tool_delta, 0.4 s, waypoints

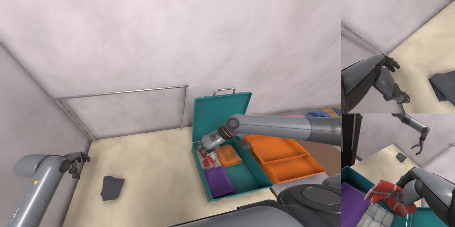R 186 563 275, -2 100 0, -98 -2 -18, 0, tips 17 40 122, 24 57 124, 6 58 124, -13 53 121. L -451 606 212, 4 98 -20, 18 -20 -96, 80, tips 17 2 123, 28 -94 125, 6 -95 124, -17 -94 121. Base. Head -10 45. Camera 757, 0 71 71, 100 0 0

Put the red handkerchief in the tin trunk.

R553354535500500500499t501512495i499492497m500496498r500500500 L500500500500500500499t500500500i500500500m500501500r500500500 B500500500
